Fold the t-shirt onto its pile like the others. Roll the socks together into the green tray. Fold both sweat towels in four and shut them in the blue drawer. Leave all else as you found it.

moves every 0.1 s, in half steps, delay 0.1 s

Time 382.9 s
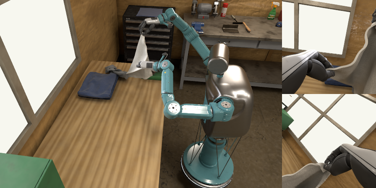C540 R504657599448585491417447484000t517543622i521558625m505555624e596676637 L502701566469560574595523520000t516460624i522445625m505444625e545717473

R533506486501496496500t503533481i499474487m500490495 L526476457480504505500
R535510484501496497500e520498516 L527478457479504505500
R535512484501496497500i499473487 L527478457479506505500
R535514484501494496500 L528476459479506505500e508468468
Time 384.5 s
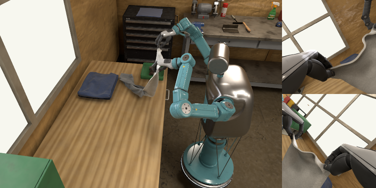C540 R533674583457589486415455472000t517543623i520558626m504554624e608681650 L526687530463588530590542486000t517460624i522445625m505444625e552695452

R531536474 L527492467479504505500e529462467
R530532477501496497500 L526492472480504505500e530462471
R525530481501496497500 L523496475484504503500e523476475
R516522486 L516498484488504502500
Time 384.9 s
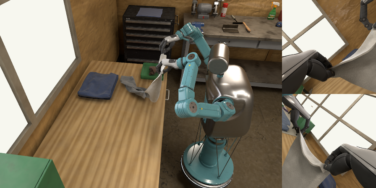C540 R540682578459590486415457469000t517543623i520558626m504554624e609682651 L531686523460590517587543477000t517460624i522445625m505444625e558687446

R509514490499498498500 L509498490492502501500
R504506494
hold
R502500499 L499500498
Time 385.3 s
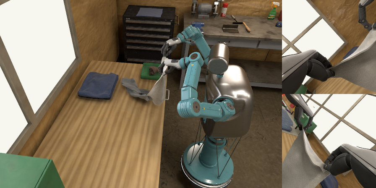C540 R542685576461591485415458468000t517543623i520558626m504554624e609683652 L534685521459591512586543473000t517460624i522445625m505444625e560685444

hold
L500500500
hold
hold
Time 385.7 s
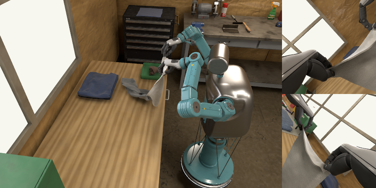C540 R543685576461591485415458468000t517543623i520558626m504554624e609683652 L534685520459591512586542473000t517460624i522445625m505444625e560685444

hold
hold
hold
hold
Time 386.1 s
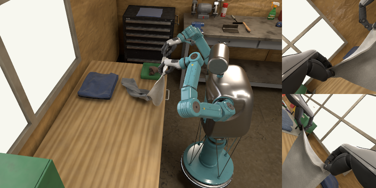C540 R543685576461591485415458468000t517543623i520558626m504554624e609683652 L533685521459591512587542473000t517460624i522445625m505444625e560685444

hold
hold
hold
hold
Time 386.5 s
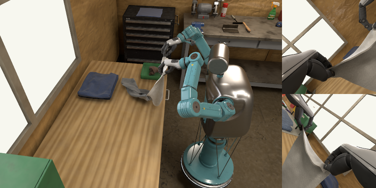C540 R543685576461591485415458468000t517543623i520558626m504554624e609683652 L533685521459591512587542473000t517460624i522445625m505444625e560685444

hold
hold
hold
hold
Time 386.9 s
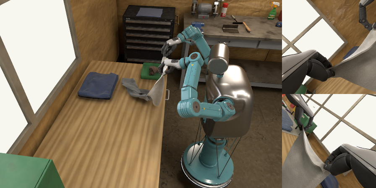C540 R543685576461591485415458468000t517543623i520558626m504554624e609683652 L533685521459591512587542473000t517460624i522445625m505444625e560685444

hold
hold
hold
hold
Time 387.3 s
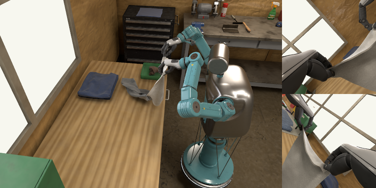C540 R543685576461591485415458468000t517543623i520558626m504554624e609683652 L533685521459591512587542473000t517460624i522445625m505444625e560685444

hold
hold
hold
hold
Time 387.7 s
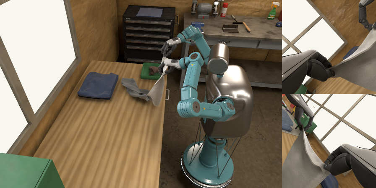C540 R543685576461591485415458468000t517543623i520558626m504554624e609683652 L533685521459591512587542473000t517460624i522445625m505444625e560685444

hold
hold
hold
hold
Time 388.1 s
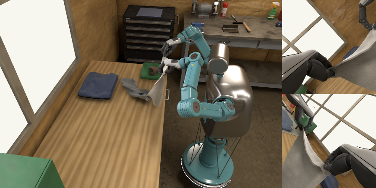C540 R543685576461591485415458468000t517543623i520558626m504554624e609683652 L533685521459591512587542473000t517460624i522445625m505444625e560685444

hold
hold
hold
hold
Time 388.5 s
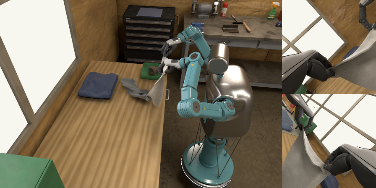C540 R543685576461591485415458468000t517543623i520558626m504554624e609683652 L533685521459591512587542473000t517460624i522445625m505444625e560685444

hold
hold
hold
hold
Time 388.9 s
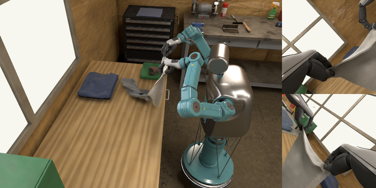C540 R543685576461591485415458468000t517543623i520558626m504554624e609683652 L533685521459591512587542473000t517460624i522445625m505444625e560685444

hold
hold
hold
hold
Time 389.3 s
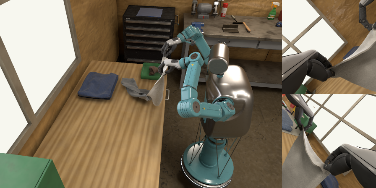C540 R543685576461591485415458468000t517543623i520558626m504554624e609683652 L533685521459591512587542473000t517460624i522445625m505444625e560685444

hold
hold
hold
hold
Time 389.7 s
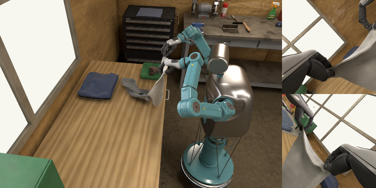C540 R543685576461591485415458468000t517543623i520558626m504554624e609683652 L533685521459591512587542473000t517460624i522445625m505444625e560685444

hold
hold
hold
hold
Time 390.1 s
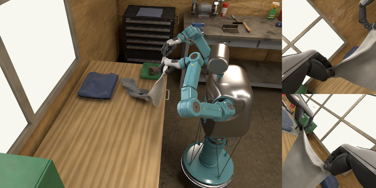C540 R543685576461591485415458468000t517543623i520558626m504554624e609683652 L533685521459591512587542473000t517460624i522445625m505444625e560685444

B500506500
B500517500
B500530500
B500542501
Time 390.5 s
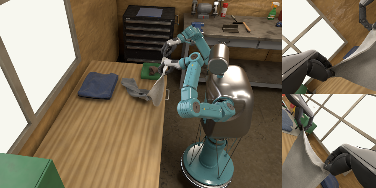C540 R542685574461591485415458468000t517543623i520558626m504554624e609683649 L533685519459591512586542473000t517460624i522445625m505444625e559685441

B500552501
B499558500
B499562500
B500563501
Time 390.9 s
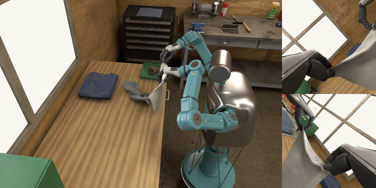C540 R539685552461591485415458467000t517543623i520558626m504554624e606683628 L530685497459591512587542473000t517460624i522445625m505444625e556685420

B500561501
B500556500
B500548500
B499538500
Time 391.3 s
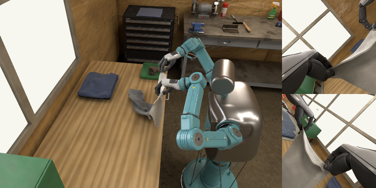C540 R535685525461591485415458467000t517543623i520558626m504554624e601683601 L526685469459591512587542474000t517460624i522445625m505444625e552685393

B499527501
B500514501
hold
hold
